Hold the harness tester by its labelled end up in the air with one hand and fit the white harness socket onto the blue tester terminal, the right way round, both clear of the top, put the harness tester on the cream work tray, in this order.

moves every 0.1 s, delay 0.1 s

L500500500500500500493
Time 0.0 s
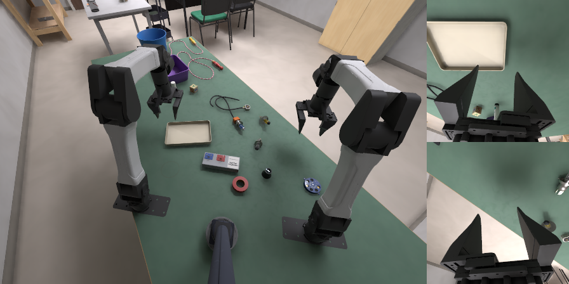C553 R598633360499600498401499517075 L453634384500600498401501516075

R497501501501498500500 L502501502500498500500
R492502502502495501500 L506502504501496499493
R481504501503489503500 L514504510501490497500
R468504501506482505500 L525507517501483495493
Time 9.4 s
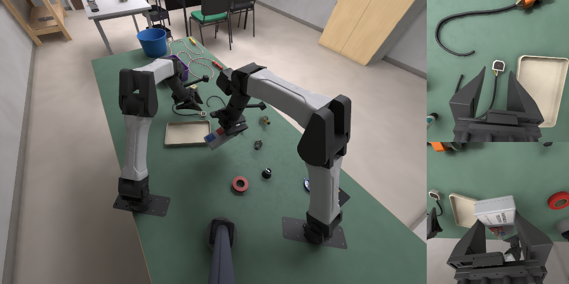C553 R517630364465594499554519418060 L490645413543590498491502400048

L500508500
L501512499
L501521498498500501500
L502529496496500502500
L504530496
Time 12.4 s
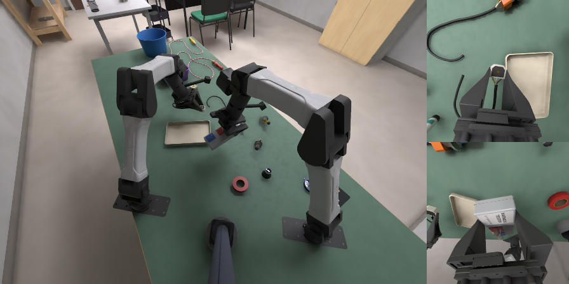C553 R517630364465594499554519418060 L491639403541591493475504403029

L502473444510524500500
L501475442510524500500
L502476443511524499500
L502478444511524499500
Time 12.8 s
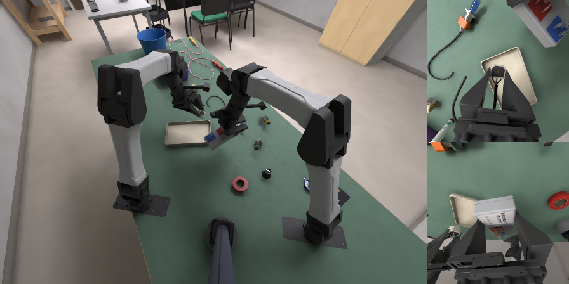C553 R517630364465594499554519418060 L492629382540591491445516418029

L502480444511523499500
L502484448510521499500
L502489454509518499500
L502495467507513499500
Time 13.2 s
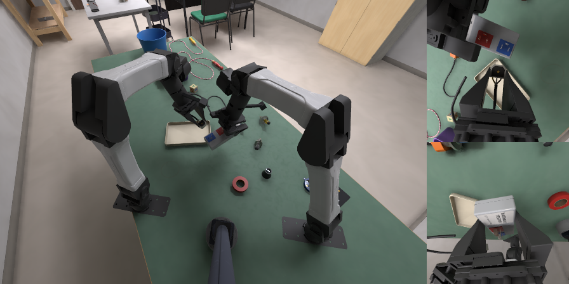C553 R517630364465594499554519418060 L493621361539592492424528442029

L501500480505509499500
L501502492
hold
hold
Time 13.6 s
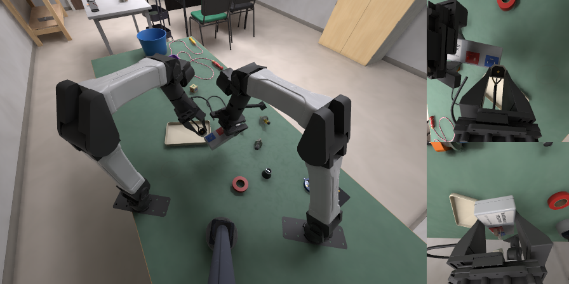C553 R517630364465594499554519418060 L494621352539592492417531453029

hold
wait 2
L500499499
L502499500500501500500
L505500500497502499500
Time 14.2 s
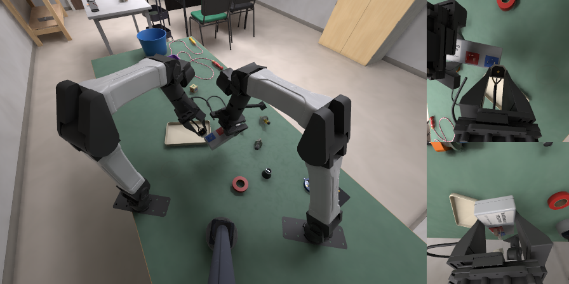C553 R517630364465594499554519418060 L494621351539592492417531454029

L511500501492504499500
L516501503488505498500
L515504503489504498500
L511506502492503498500
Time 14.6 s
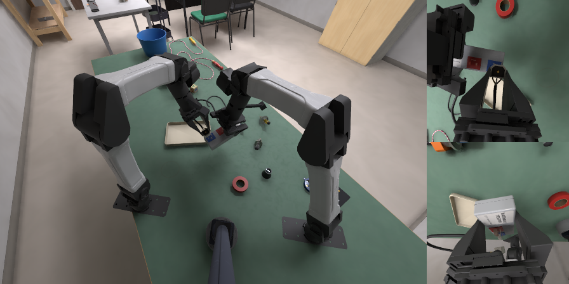C553 R517630364465594499554519418060 L498622352539590480415526454029

L507506501
L505505502
hold
hold
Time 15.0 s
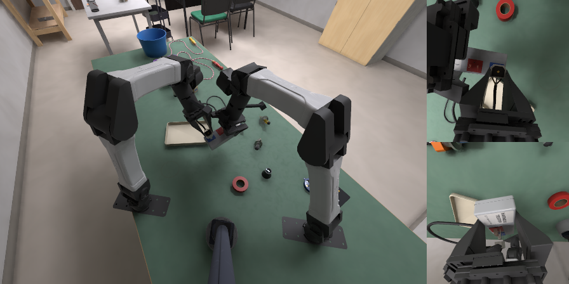C553 R517630364465594499554519418060 L499624353539589475415525454029

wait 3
L504502499497501500500
L506504499496501501500
L507506501496501501500
L506507502
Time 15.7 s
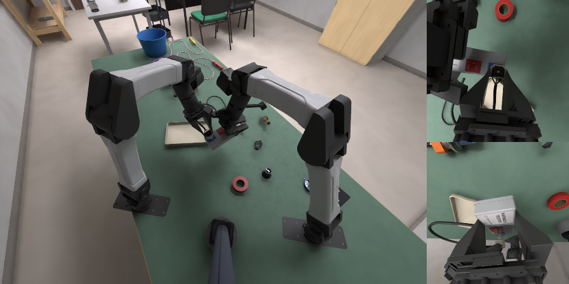C553 R518630364466594499553519418060 L499625352538589473414522453029

L506507503
L505506502
L505506502
hold
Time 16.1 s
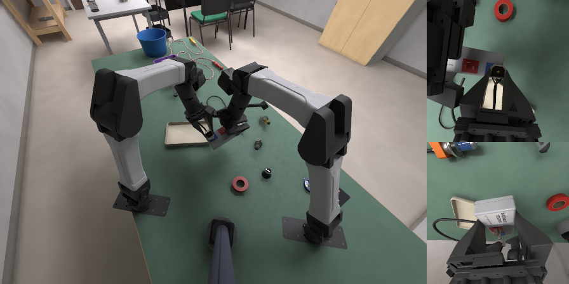C553 R519630365466594500553518417060 L500626353537588471414521453029

hold
hold
L504503501500500498500
L504501501501500497500
L503498500502500495500
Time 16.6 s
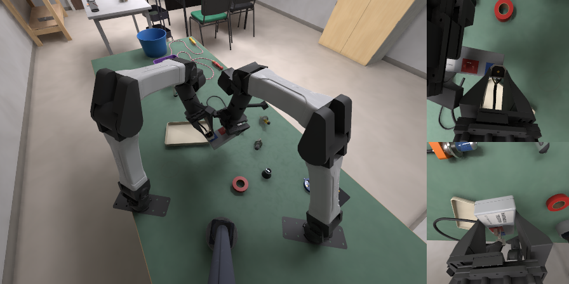C553 R519631365467594499553518417060 L500627353537588471414521453029

L502495499504500493500
L502493499505501492500
L501492500504501493500
hold
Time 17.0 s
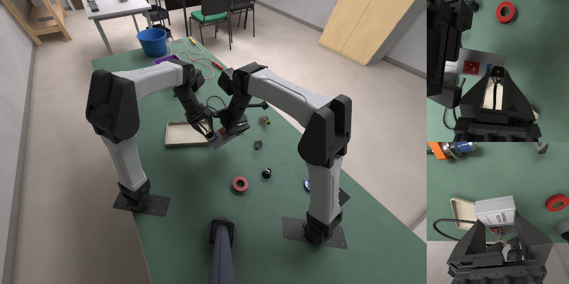C553 R519631364467594499553518417060 L501626352543587474415528455029

hold
hold
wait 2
L502496500502500495500
L503496501502501492500
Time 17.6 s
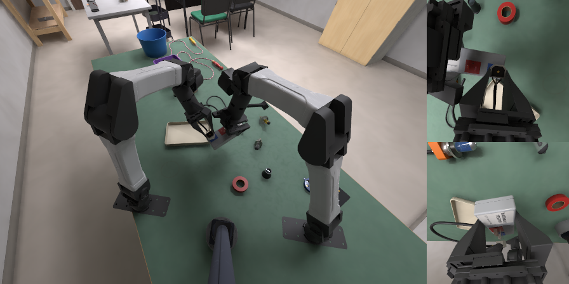C553 R519631364467594499553518417060 L501625353544586474416529455029

L503496502502501491500
L503496503502501492500
L503497501502501494500
L502498500
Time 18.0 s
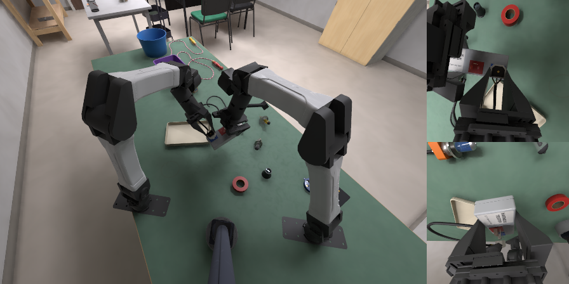C553 R519631364467594499553518417060 L502625354551583475418537456029

L501500500
L502501501501500498500
L502502501
L501503501
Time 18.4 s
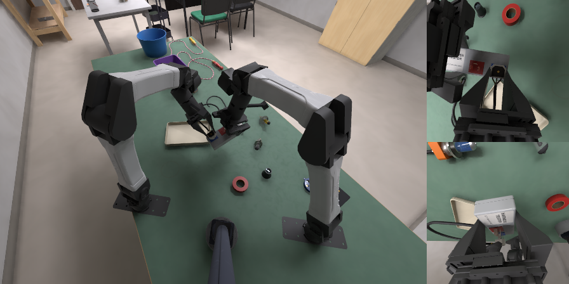C553 R519631364467594499553518417060 L502626354551582476418538457029

hold
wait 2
R489494502501498506500 L501504502501500499500
R486491502501497508500 L500506503502500500500
R483488501500497511500 L499508505502500501500
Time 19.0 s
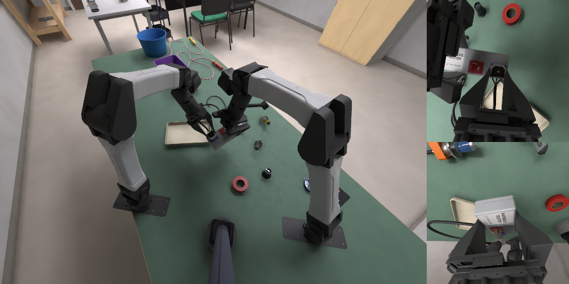C553 R519631365467594499553518417060 L502627354552582476419539457029

R480485499499496514500 L498511507503500503500
R478482498498496517500 L498512507503500504500
R477481497497496519500 L497514509503500505500
R477481496497495519500 L497513509502499506500
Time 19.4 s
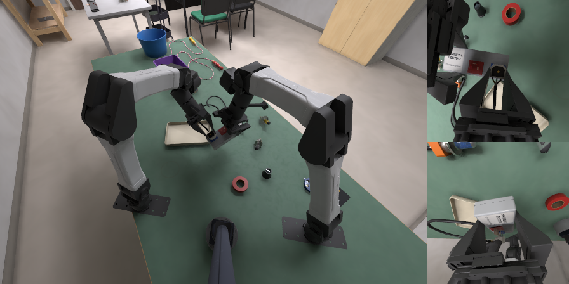C553 R519630365463593497554519418060 L502627354551582476418538457029

R477480496497495519500 L498513509501499508500
R478480496496495519500 L498513510501499509500
R478480495496495519500 L499514511500499510500
R478478494496495519500 L499514511500499510500
